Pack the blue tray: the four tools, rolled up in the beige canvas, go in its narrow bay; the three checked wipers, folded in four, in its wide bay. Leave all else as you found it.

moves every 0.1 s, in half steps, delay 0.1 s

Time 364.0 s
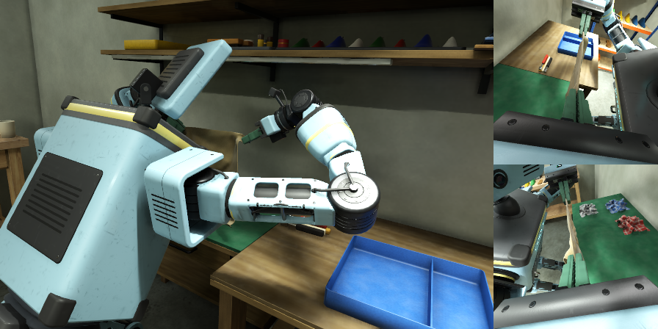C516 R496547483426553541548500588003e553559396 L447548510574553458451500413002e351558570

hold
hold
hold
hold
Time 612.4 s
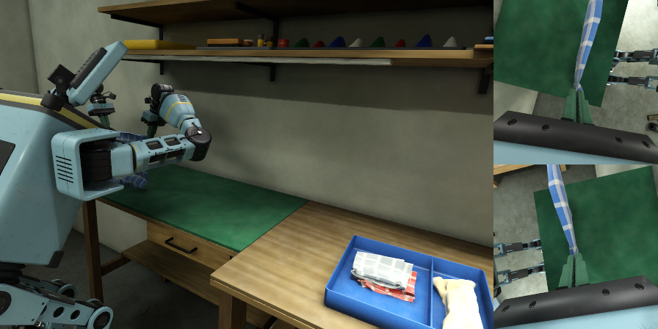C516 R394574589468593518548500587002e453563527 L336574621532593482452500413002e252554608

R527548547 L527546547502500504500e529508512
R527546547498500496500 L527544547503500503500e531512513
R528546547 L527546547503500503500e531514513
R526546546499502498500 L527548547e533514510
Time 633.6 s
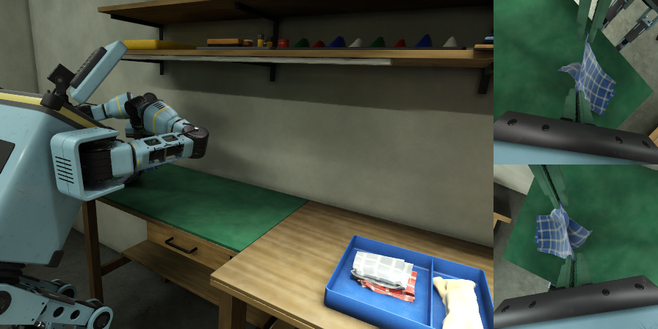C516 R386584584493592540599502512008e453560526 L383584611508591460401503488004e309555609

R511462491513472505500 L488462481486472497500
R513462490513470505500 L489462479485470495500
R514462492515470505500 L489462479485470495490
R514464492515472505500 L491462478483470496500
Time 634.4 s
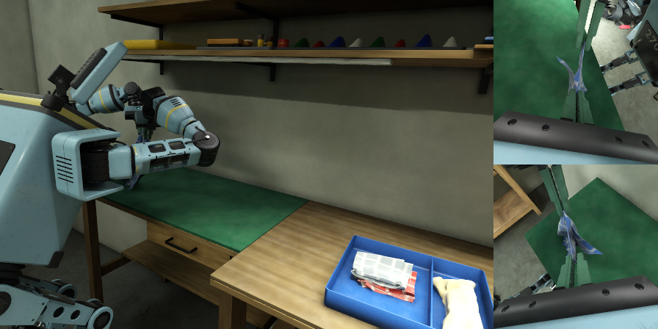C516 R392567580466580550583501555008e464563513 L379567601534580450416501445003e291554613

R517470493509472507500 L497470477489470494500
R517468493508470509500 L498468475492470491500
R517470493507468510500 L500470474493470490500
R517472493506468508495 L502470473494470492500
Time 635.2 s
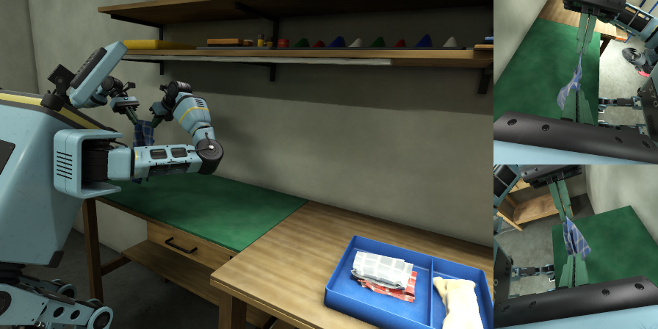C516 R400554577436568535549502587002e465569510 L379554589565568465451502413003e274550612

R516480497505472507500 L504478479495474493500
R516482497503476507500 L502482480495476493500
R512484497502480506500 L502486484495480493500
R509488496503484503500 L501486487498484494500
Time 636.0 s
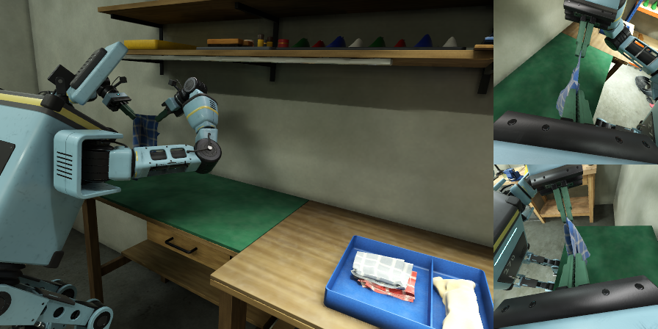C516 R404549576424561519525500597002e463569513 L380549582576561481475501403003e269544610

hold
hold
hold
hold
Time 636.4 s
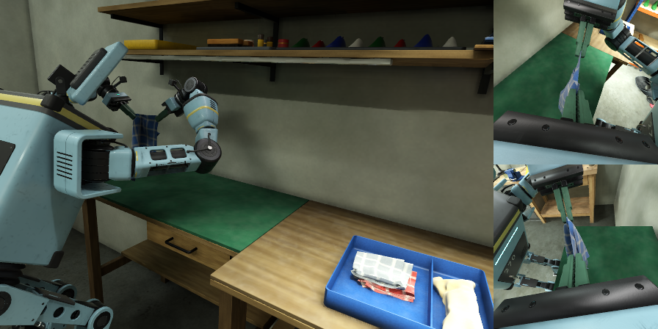C516 R404549576424562519525500597002e463569513 L380548582576561481475501403003e269544610

hold
hold
hold
hold
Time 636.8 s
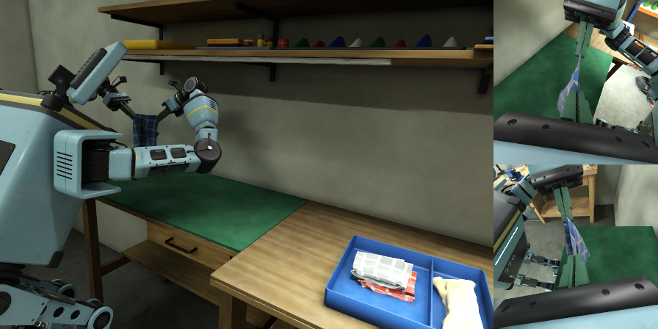C516 R404549576424562519525500597002e463569513 L380548582576561480475501403003e269544610

hold
hold
hold
hold
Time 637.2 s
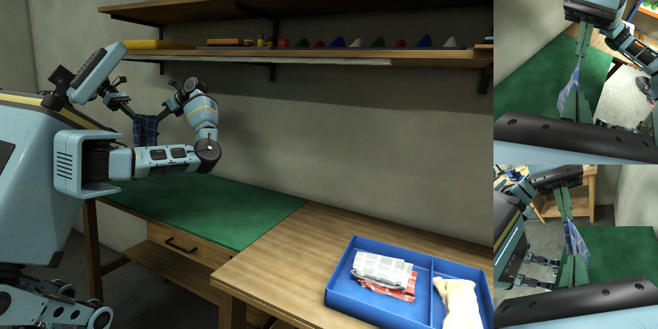C516 R404549576424562519525500597002e463569513 L380548582576561480475501403003e269544610

hold
hold
hold
hold
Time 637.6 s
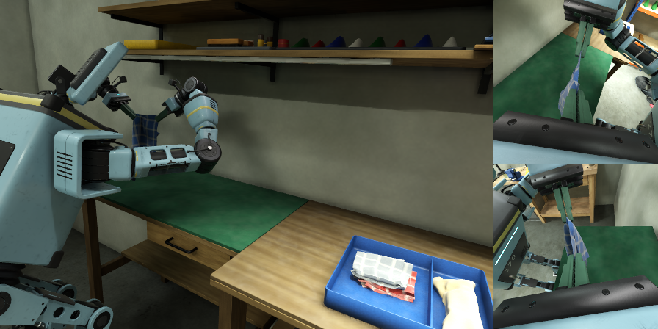C516 R404549576424562519525500597002e463569513 L380548582576561480475501403003e269544610

hold
R499514498500500506500
R496528500504500514500
R496534500503500518500
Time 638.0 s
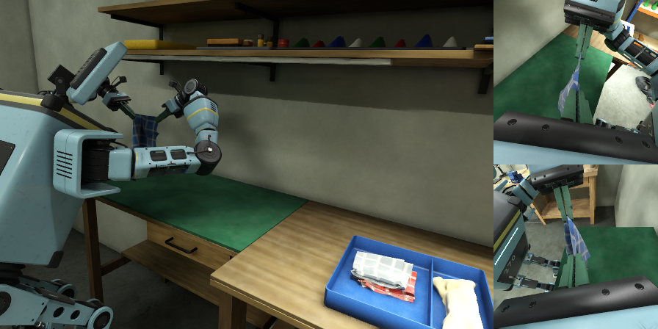C516 R403551576421557520524500597002e464573512 L380548582576561481475501403003e269544610

R493534499504500520500
R491536499504500520500
R488536498504500520500
R487536499504500520500
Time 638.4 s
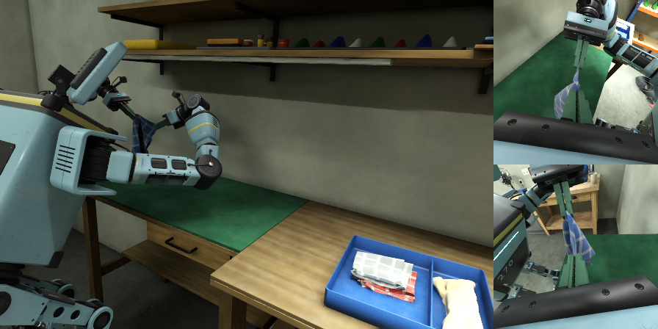C516 R401559576413544521524500597002e464585508 L380549582576562480475500403003e269544610

R487532499506502519500
R489528500504502516500 L497498503499500498500
R495522498502500510514
R505514491500500504512
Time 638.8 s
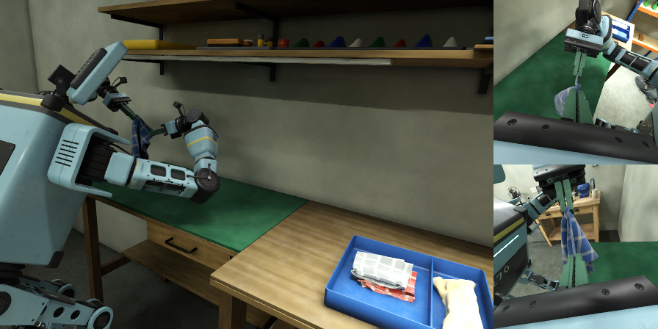C516 R398564576408532523524500597009e463594504 L380549583577561480475500403003e269544610

R514504487 L498496501500500500500
R519498488
R524496490
R526496494e508492488
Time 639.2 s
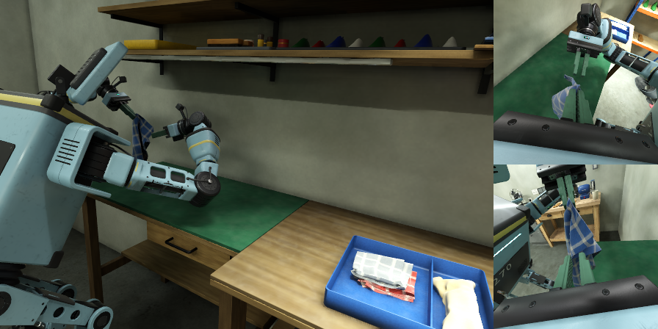C516 R403564574408531523525500597014e464595501 L380548583577561480475500403003e269544610

R524498496e508492488
R524496496
R524496496500500500521
R526498500
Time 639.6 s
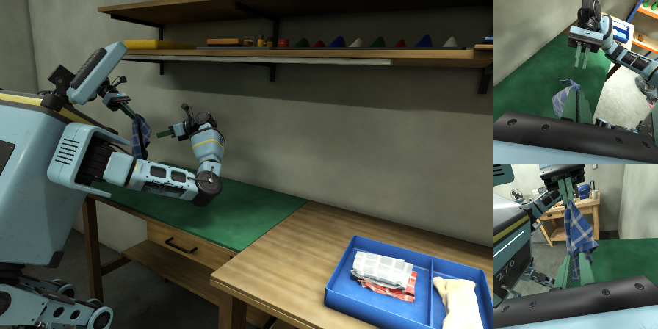C516 R408563573408532523525500597021e466593499 L380548583577561480475500403003e269544610

R526500504500500500529
R523498508
R517500508
R509500505
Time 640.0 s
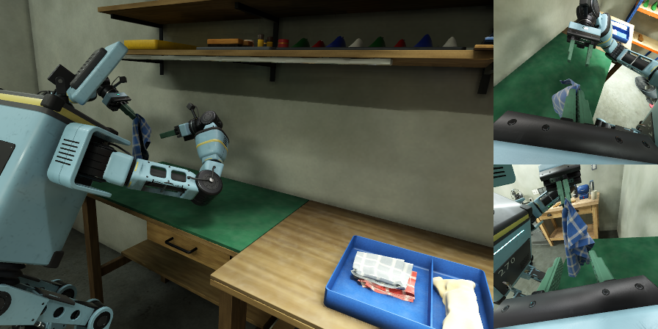C516 R413563574408531523524500597050e466593500 L380548583577561480475500403003e269544610

hold
hold
hold
hold
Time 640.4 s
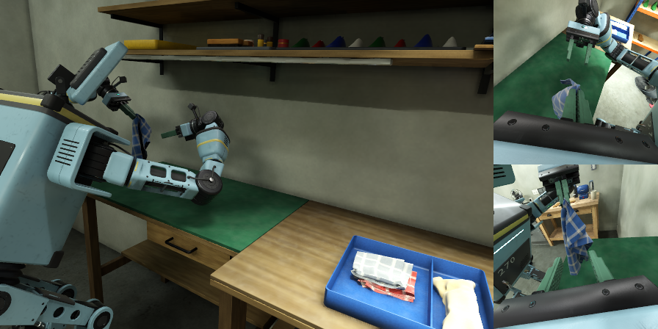C516 R413563574408532523524500597050e466593500 L380548583577561480475500403003e269544610

hold
hold
hold
hold
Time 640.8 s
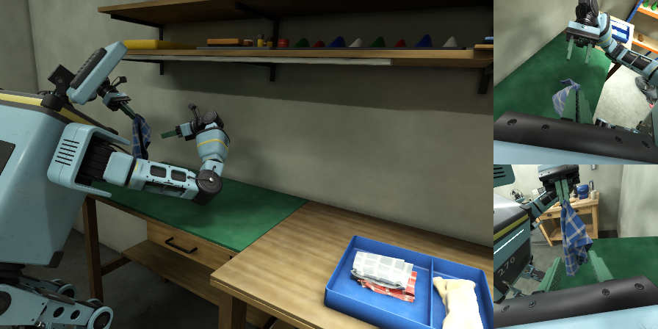C516 R413563574408532523525500597050e466592500 L380548583577561480475500403003e269544610

hold
hold
hold
hold
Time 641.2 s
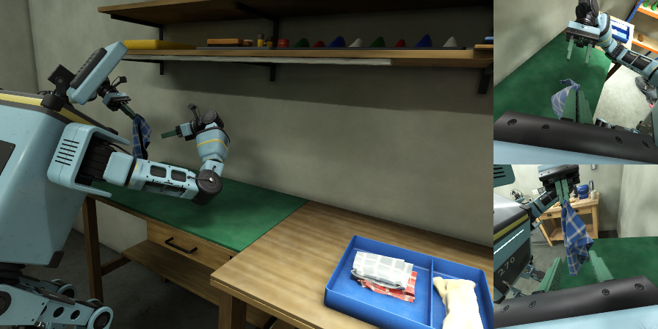C516 R413563574408532523525500597050e466592500 L380548583577561480475500403003e269544610

hold
hold
hold
hold
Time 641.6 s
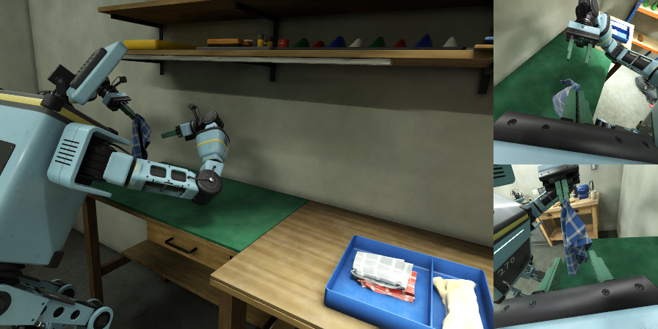C516 R413563574408532523525500597050e466592500 L380548583577561480475500403003e269544610

hold
hold
hold
hold
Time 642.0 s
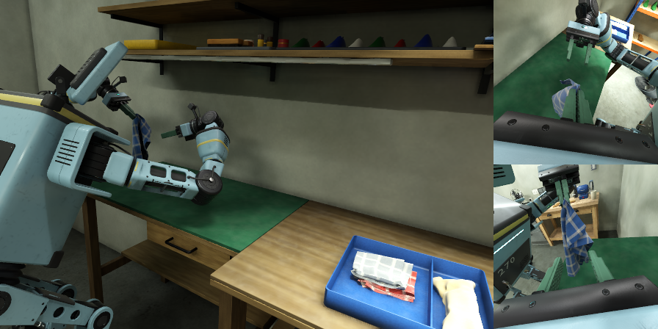C516 R413563574408532523525500597050e466592500 L380548583577561480475500403003e269544610

hold
hold
hold
hold
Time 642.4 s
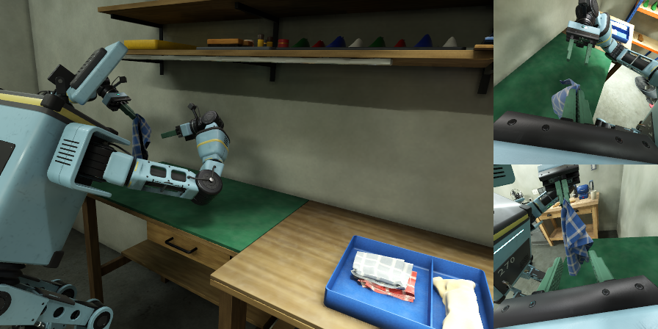C516 R413563574408532523525500597050e466592500 L380548583577561480475500403003e269544610

hold
hold
hold
hold
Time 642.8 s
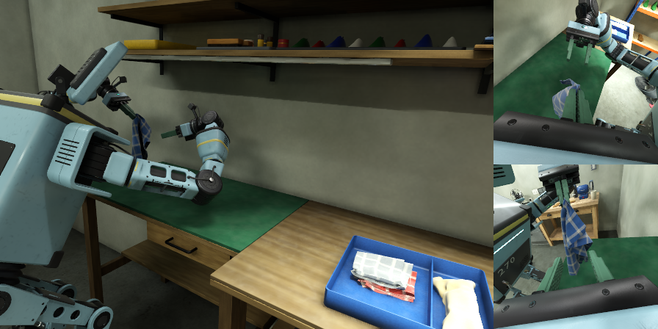C516 R413563574408532523525500597050e466592500 L380548583577561480475500403003e269544610

hold
hold
hold
hold
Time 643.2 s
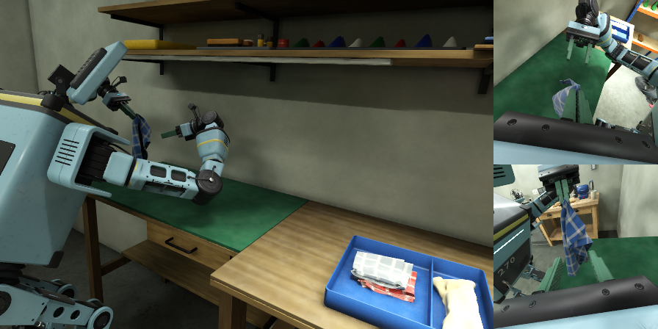C516 R413563574408532523525500597050e466592500 L380548583577561480475500403003e269544610

hold
hold
hold
hold
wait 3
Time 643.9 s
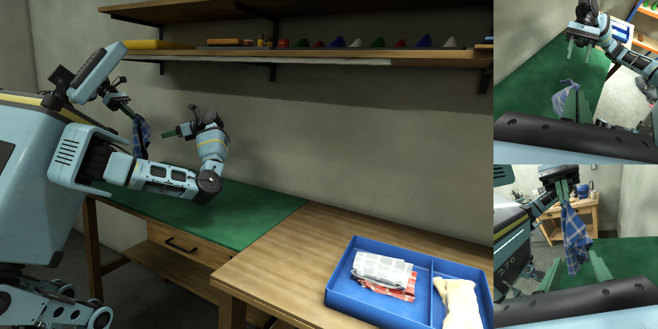C516 R413563574408532523525500597050e466592500 L380548583577561480475500403003e269544610

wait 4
R497500499500498500500 L500500500500504500500
R496500500501494502500 L500500500500510500500
R494498500501492502500 L502500499500516500500
R492498501500492500497 L502500499500522500500
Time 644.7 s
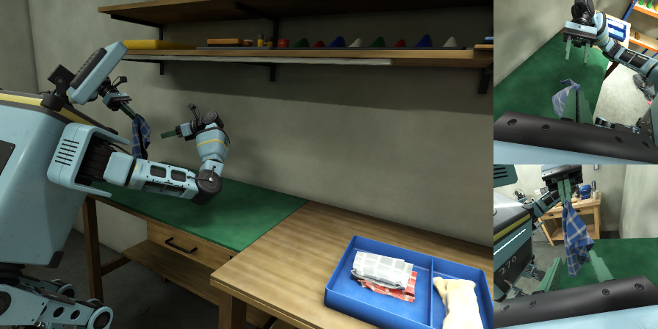C516 R413563574407531520521500598050e465593501 L380548583575561475468500405003e270546611

R489498500498490501497 L502500499500524500500
R489498500499490503500 L502500499500524500500
R489498500501490502500 L501500497500524500500
R489498500500490500500 L501502497500526500500
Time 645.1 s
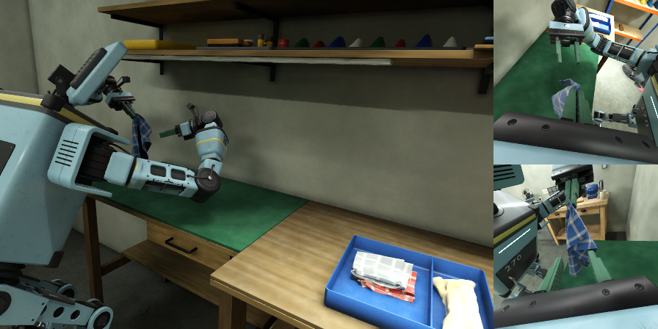C516 R410563574405530513513500599047e463592505 L381549582569562462451500413003e275550612

R489498500500490500500 L502500499500526500500
R489498500501488502500 L502500499498526501500
R491498499501488502497 L500500500500524500500
R489498500500490500500 L500500500500524500500e524502501
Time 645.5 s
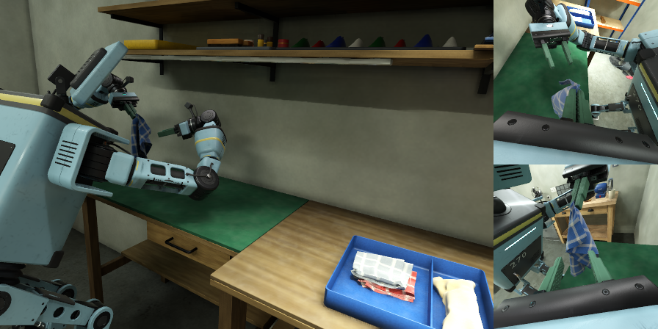C516 R408562574404529505505500600044e461592509 L381549582560561449435500424003e281553613

R489498500500490500500 L500500500500526500500
R491498499501490502500 L499500498500526500500
R491498499499490503500 L500500500500524500500
R489498500500490500500 L500500500500524500500
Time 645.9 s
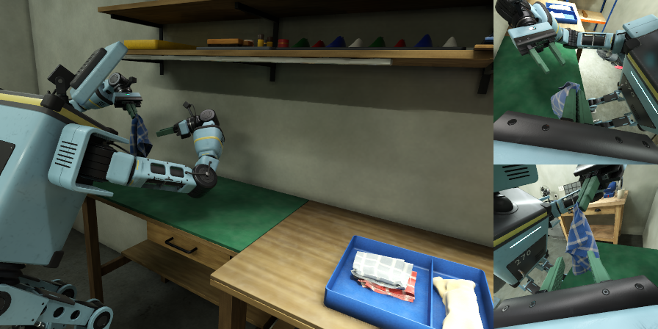C516 R406562574404528497497500600044e459591513 L381548582549561438421500438003e287554613

R489498500500490500497 L500500500500524500500
R491498499501490502500 L500500500500524500500
R494498500501490502500 L500500500500522500500
R494498500500492500500 L500500500500518500500
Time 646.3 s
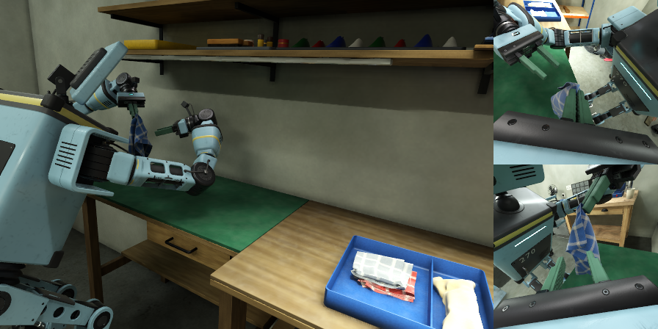C516 R404561574404528490489500599041e457590516 L380549582537561430412500453003e295555612

R494498500500494500500 L498500501500514500500
R493498499500494500500 L498500501500514500500
L500500500500512500500
R498500501500498500500 L500500500501508502500
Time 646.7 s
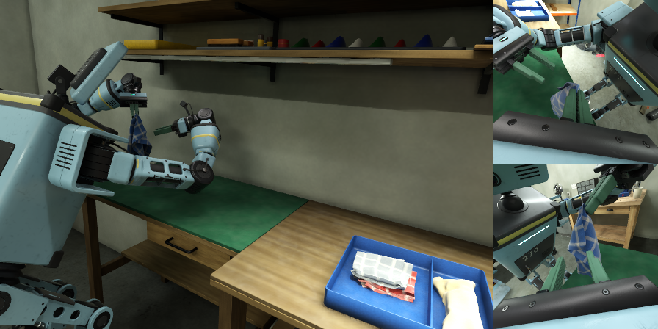C516 R403561574405528486485500599041e456590518 L380548582530561427407500463003e299555612

L500500500
hold
hold
hold
hold
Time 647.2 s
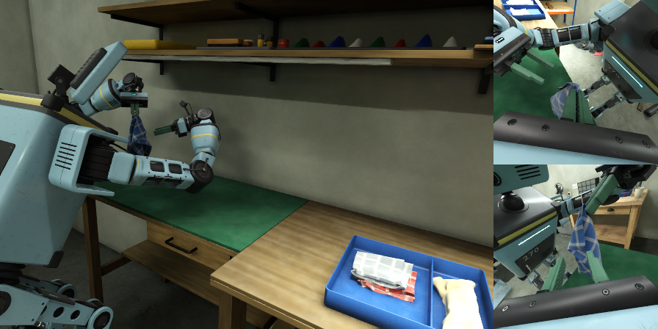C516 R403561574405528485485500599041e456590519 L380549582528562427407500464003e300554611

hold
hold
R502502499 L500500500497494503500e493496503
R504506500500502500500 L498500501495488509500
R506510500499504498500e510500487 L498498501491484515500
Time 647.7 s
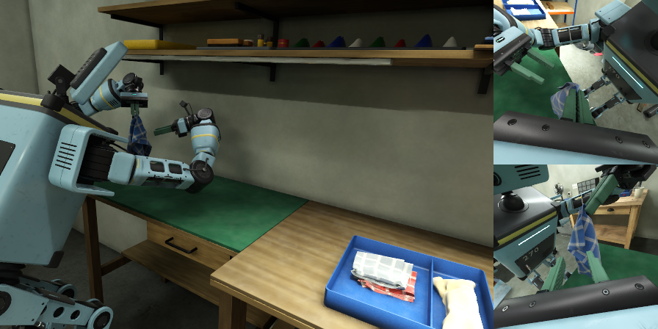C516 R403561574405528486485500599041e456590518 L380549582529561427408497461003e298554612

R510512498499506498500 L498498501488480518500
R513514499501506497500 L498498501489476520500
R511516500500506496500 L498498501488474523500
R511514500500506496500 L497498499488476523500
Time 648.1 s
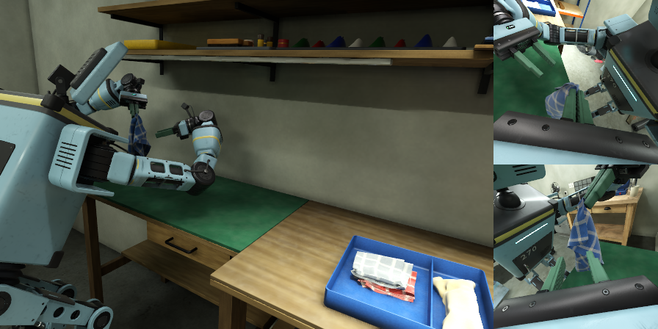C516 R405564574405529490489500599041e458591515 L380548582533560427417481448003e295553612

R511514500498508496503 L498498501487476521500e478488500
R511514500499508498500 L498498501488474523500
R511514500501506497500 L496498502488474523500
R513514499500506496500 L496500502487474521500
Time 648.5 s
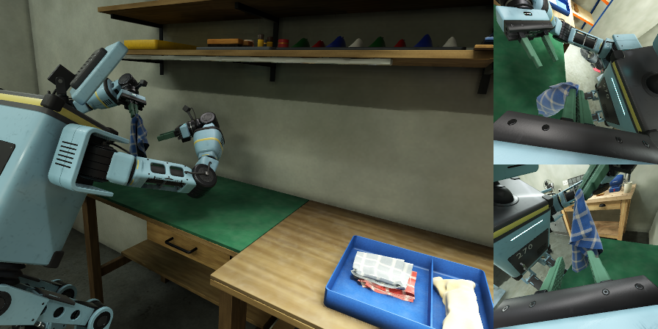C516 R407567574405532495495500600044e460592512 L379548583537559428433463436003e291551612

R513516499500506496500 L498500501487474521500
R510516498501506497500 L498498501488474523500
R510514498499508498500 L498498501488476523500
R510514498499508498500 L496498502488474523500
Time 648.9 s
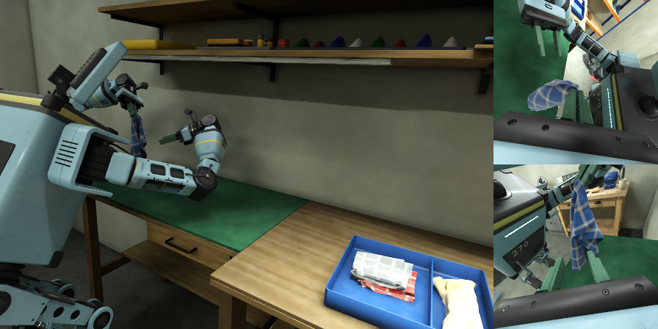C516 R410571574406534500500500600044e461594508 L379548583541558430455446429003e287549612

R508514499501506497500 L496498502488474523500
R506516500500506496500 L498500501487476521500e481486497
R506516498500506496500 L498500501485476521500
R506516498499506498500 L496498502485474521500e487494499
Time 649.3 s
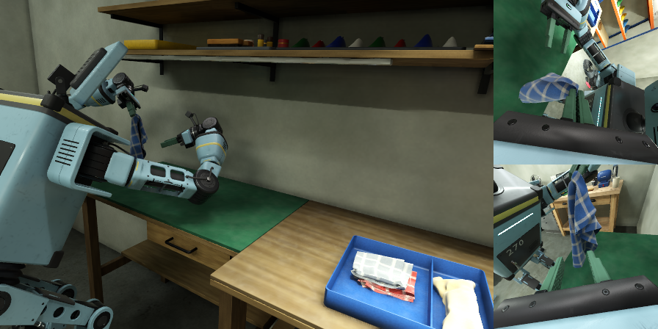C516 R412574573407537505505500600044e462595505 L378547583545559432479433428003e284546612

R506516498499506498500 L498498501484474520500e490508502
R505516496499508498500 L498498501484476518500
R503516497499508498500 L496498502483476520500
R502518495501506497500 L498498501483476520500
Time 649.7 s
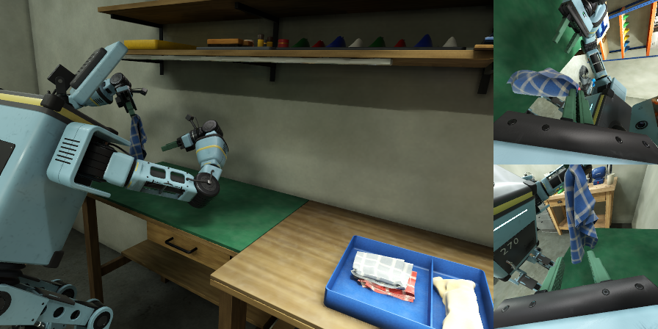C516 R413578573408538510511501599044e464597501 L378547583548557434503424436003e281547612

R502518495501506497500 L498498501482476519500
R500518496499506498500 L498498501482476519500e485504500
R498518496499506498500 L498498501482476519500
R500518496499508498500 L498500501482476519500e487500499
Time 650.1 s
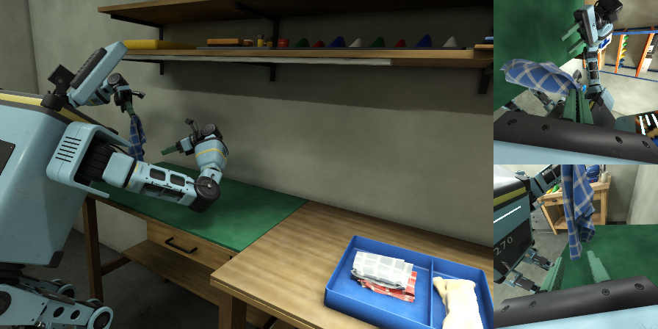C516 R413582572409539514515500599044e464599497 L377546583552556436526418450003e278547612

R500516494499506498500 L498500501484476518500
R498510496499504498500 L497500499491486510500
L500498500497496503500
hold
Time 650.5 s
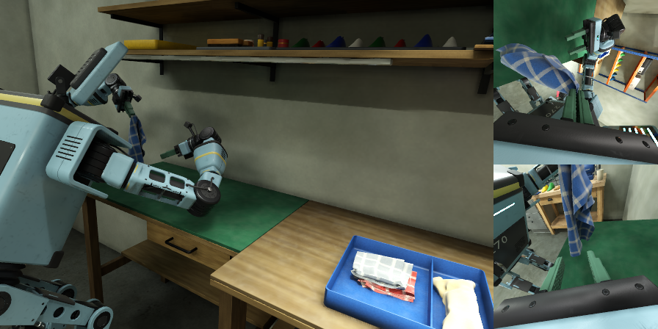C516 R412584571410541517519501598044e465600494 L377546583555555438540417462003e276546611

L500500500
hold
hold
R499508498500502500500 L500500500492488508500
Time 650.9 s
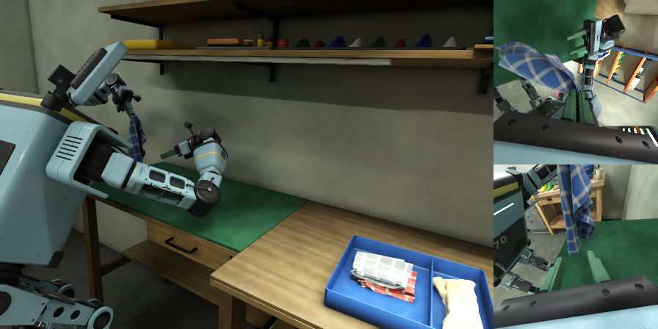C516 R413585571410541517519501598044e465600494 L377546583555555437540417462003e276546611

R498516496499506498500 L498498501485478517500
R500518494501506497500 L496498502483476520500
R498516494501506497500e506502478 L498500501482476519500
R498518494499506498500 L498500501482476519500e488498498
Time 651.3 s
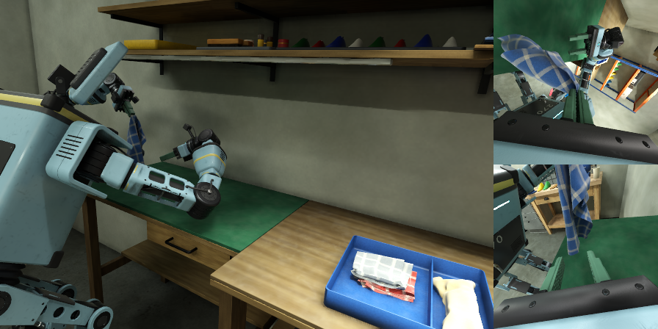C516 R412588570412542521523500597044e465601490 L376546583558555440555419478003e273544610

R498518494499508498500 L496498502482474519500e494504500
R496518495499508498500 L496498502482476519500
R498518494499506498500 L498500501482476519500
R498514496499506498500 L498498501481476517500
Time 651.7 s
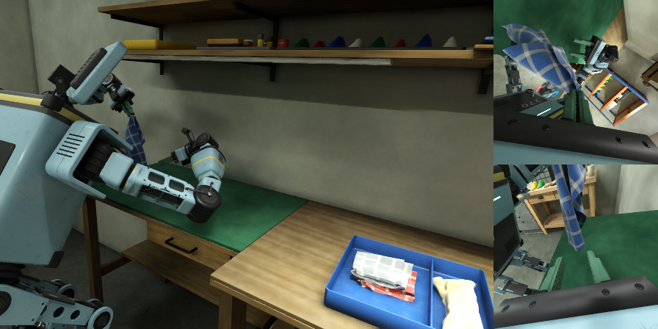C516 R411592569414543525528500596044e466603486 L376546584561556443568427501003e271544610

R497514497499506498500 L498498501478476516500
R496514495499506498500 L498498501478476516500
R497514497499506498500 L498498501478476516500e487510501
R497514497499506498500 L497498499478476514500
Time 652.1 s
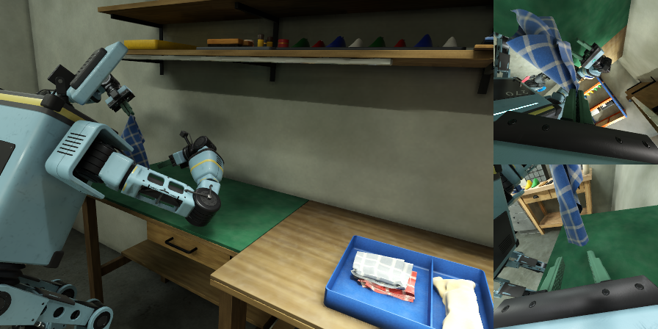C516 R411595568415545529533501594044e466603482 L375546584564555446574438525003e268543610

R497514497499506498500 L498500501478476514500
R496512495499506498500 L498498501478476514500
R496512495499506498500 L498498501478476516500
R497514497499506498500 L496498502477476516500
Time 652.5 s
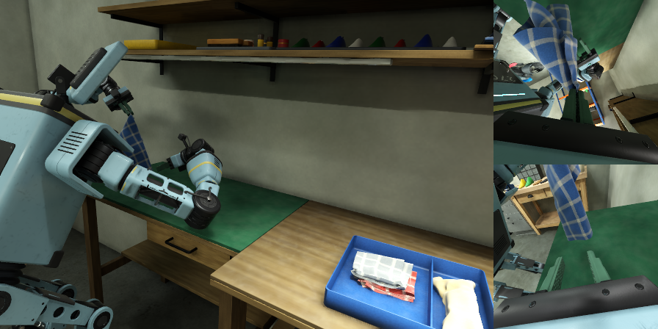C516 R410598567418546533537501593044e466604479 L375545584568553449573452549003e265542609

R495512498499506498500 L496498502478476514500e488504498
R494512496499506498500 L498500501478476514500
R494514496499506498500 L498500501478478514500
R496514495499506498500 L497498499478478516500
